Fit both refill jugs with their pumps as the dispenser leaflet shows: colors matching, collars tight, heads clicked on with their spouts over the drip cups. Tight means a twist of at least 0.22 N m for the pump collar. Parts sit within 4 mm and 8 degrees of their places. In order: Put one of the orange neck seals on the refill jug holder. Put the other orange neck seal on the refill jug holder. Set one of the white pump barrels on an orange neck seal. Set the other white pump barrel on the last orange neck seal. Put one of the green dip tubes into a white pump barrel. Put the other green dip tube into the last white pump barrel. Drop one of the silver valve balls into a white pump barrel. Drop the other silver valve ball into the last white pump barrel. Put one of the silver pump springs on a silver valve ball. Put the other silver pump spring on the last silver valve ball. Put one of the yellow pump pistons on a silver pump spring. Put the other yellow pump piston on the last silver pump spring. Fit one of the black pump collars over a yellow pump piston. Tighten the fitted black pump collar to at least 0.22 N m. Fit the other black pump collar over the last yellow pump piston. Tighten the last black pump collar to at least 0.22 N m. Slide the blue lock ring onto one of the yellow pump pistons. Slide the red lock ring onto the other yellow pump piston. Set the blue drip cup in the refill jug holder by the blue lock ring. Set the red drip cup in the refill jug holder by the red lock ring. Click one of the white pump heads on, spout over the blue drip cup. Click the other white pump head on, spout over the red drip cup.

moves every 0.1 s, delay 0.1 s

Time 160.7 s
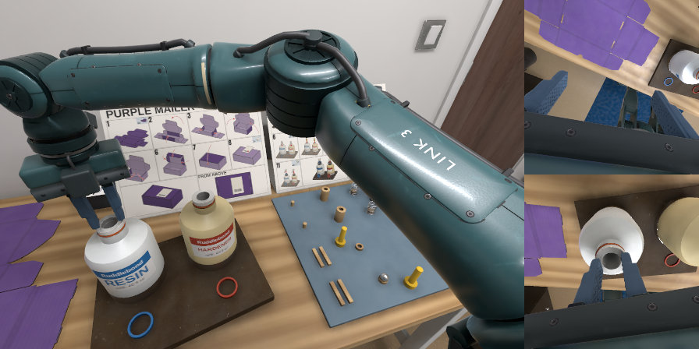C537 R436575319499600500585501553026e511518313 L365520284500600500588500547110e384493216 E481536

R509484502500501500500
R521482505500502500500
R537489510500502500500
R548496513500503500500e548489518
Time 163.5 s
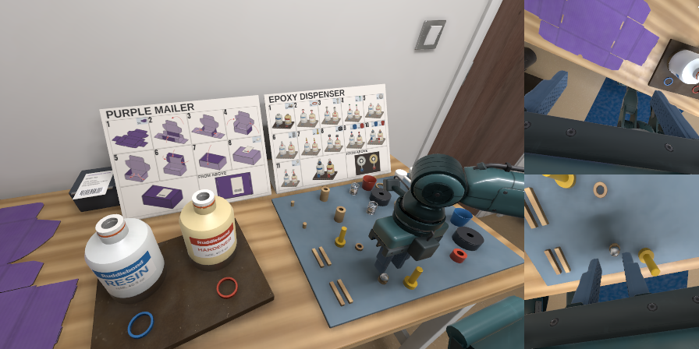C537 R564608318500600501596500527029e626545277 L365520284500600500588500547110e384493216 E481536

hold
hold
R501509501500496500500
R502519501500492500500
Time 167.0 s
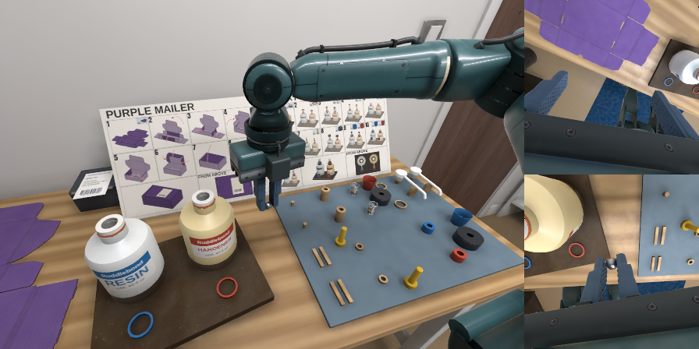C537 R498575331501600499590500543015e571515323 L365520284500600500588500547110e384493216 E481536

R453484509500498501500e454491505
R456490508e458495503
R461496508
R468500507
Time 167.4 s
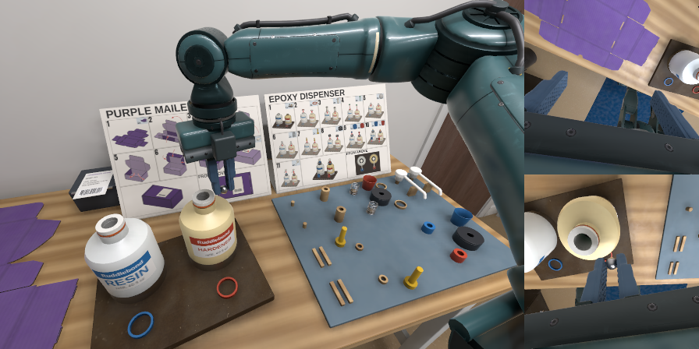C537 R478570334500600499590500544015e552513324 L365520284500600500588500547110e384493216 E481536

R476503505
R487503502
hold
hold
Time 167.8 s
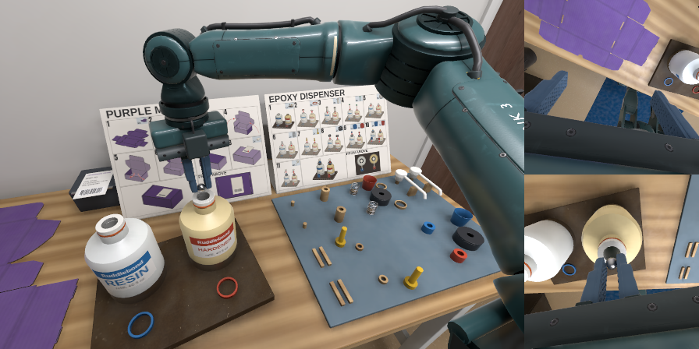C537 R472571335500600499590500544015e546514324 L365520284500600500588500547110e384493216 E481536

hold
hold
R500502502
R500504503
R500506502
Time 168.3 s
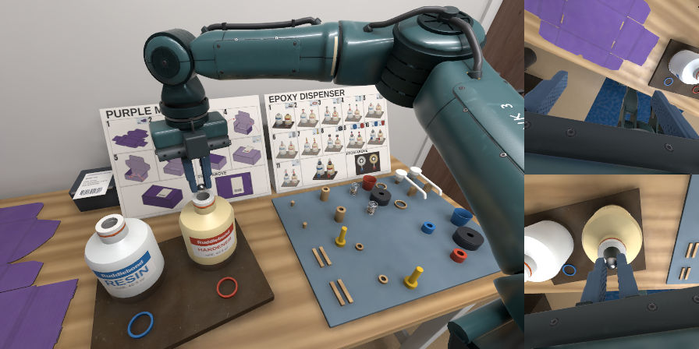C537 R472571336500600499590500544015e546514325 L365520284500600500588500547110e384493216 E481536

R500506500
R500505499
R500505500
R500505500
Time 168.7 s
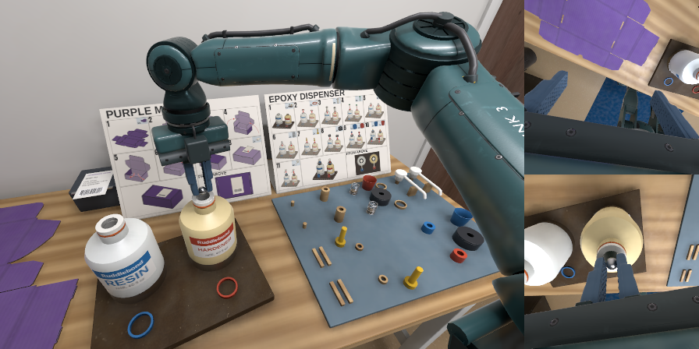C537 R472574336500600499590500544015e546516325 L365520284500600500588500547110e384493216 E481536

R500505500
hold
hold
hold
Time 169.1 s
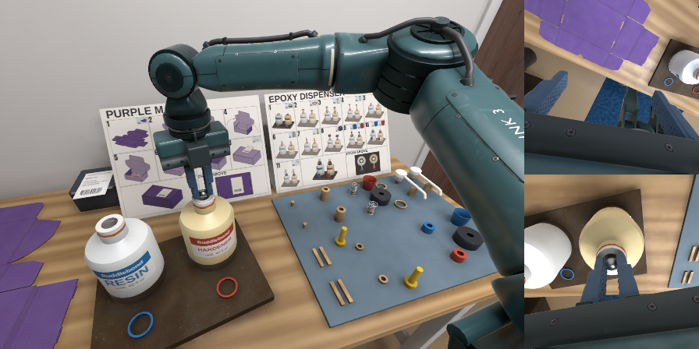C537 R472575336500600499590500544015e546516325 L365520284500600500588500547110e384493216 E481536

R500500500500499500511
hold
hold
hold
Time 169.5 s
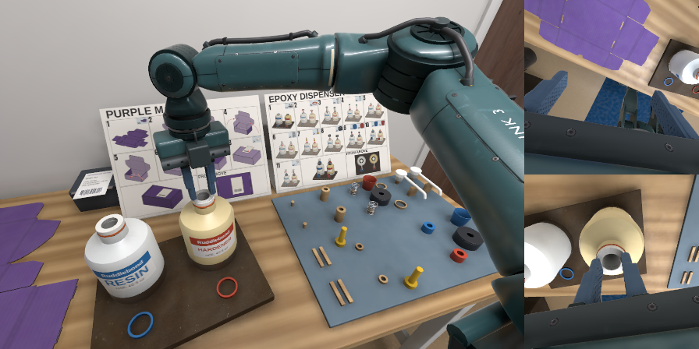C537 R472575336500600499589500545026e546516325 L365520284500600500588500547110e384493216 E481536

R503496501500501500500
R509487503
R520484506500502500500
R535492511500503500503e532496499
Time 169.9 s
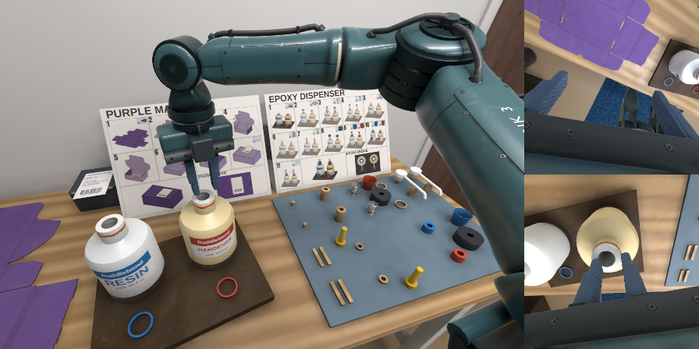C537 R476571338500600499590500543026e550515325 L365520284500600500588500547110e384493217 E481536

R546503514500503500504e542500498
R550509516500504500500e545504497
R551512516500504500500e544509496
R550515516500504499500e543512494
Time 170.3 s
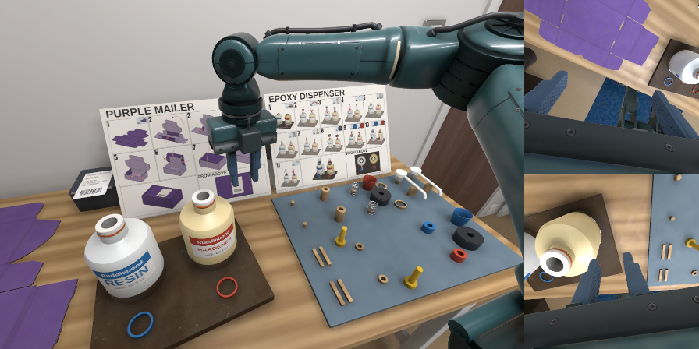C537 R494573343499600500592501539030e564515324 L365520284500600500588500547110e384493216 E481536

R550518515500505499503e541512491
R549519516500505500500e539512489
R549518516500504500500
R549519515500504499500
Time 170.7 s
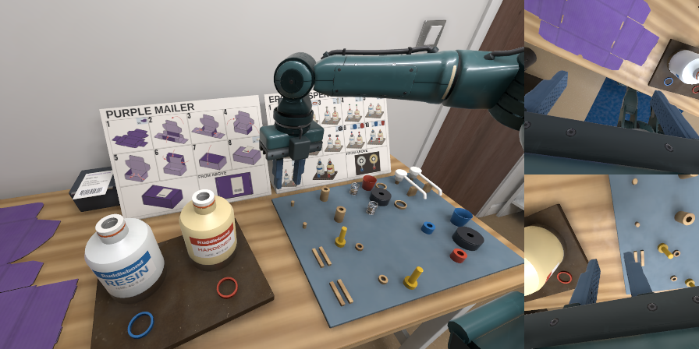C537 R519582351499600500595501532033e587522319 L365520284500600500588500547110e384493216 E481536

R549519515500504499504
R549519516500504500500
R549519516501505500500e527511483
R549520515501505500500e523511484
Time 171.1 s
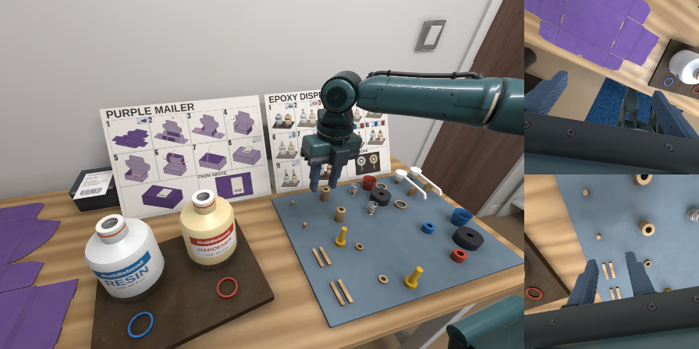C537 R538589357500600500596500527037e597528314 L365520284500600500588500547110e384493216 E481536

R548519516500504500500e520511485
R549520516500504500500e517510486
R547519515501504500500
R543518513501503499500
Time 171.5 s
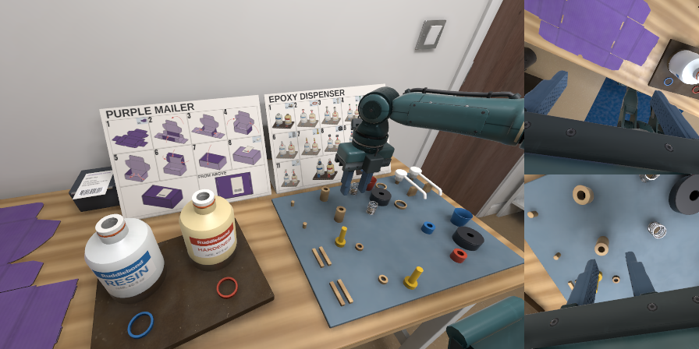C537 R562599364499600500598500520037e608533306 L365520284500600500588500547110e384493216 E481536

R536516512500502499500
R529514510
R520509506
R509504503
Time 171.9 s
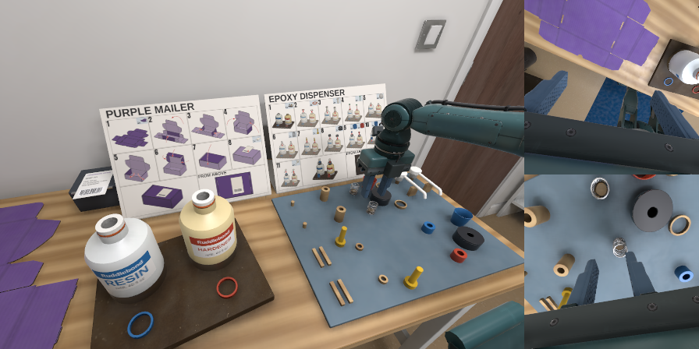C537 R574605368500600500598500518037e610536304 L365520284500600500588500547110e384493216 E481536

hold
hold
hold
R501510499501501500500
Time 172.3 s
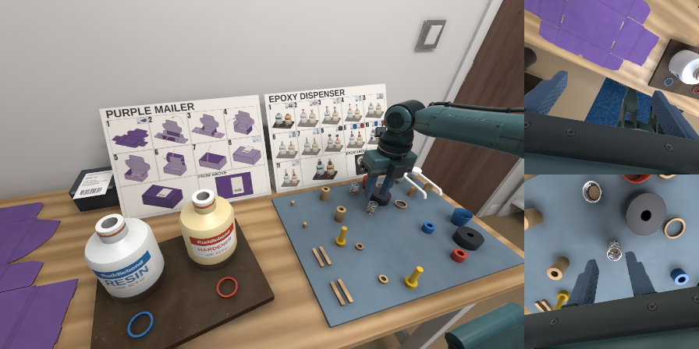C537 R575605368500600500598500518037e610536304 L365520284500600500588500547110e384493217 E481536

R503521498
R503523498
R501518500
R500511500
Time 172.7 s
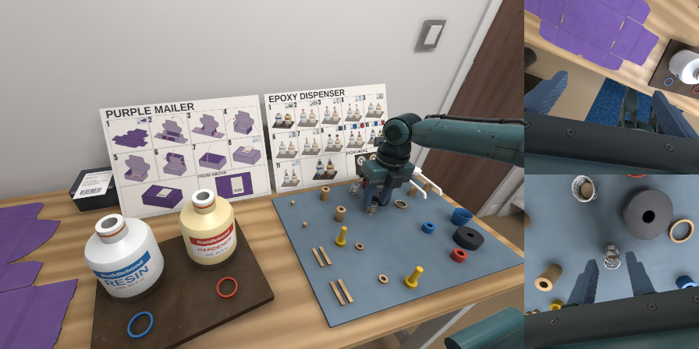C537 R576613368500600501599499517037e610538304 L365520284500600500588500547110e384493216 E481536

R500506500
hold
hold
R500500500500500500479
hold
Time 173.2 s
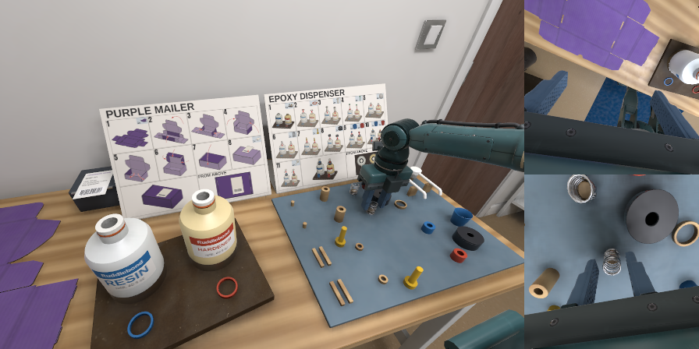C537 R576615368500600501599499517037e610539304 L365520284500600500588500547110e384493216 E481536

hold
hold
hold
hold
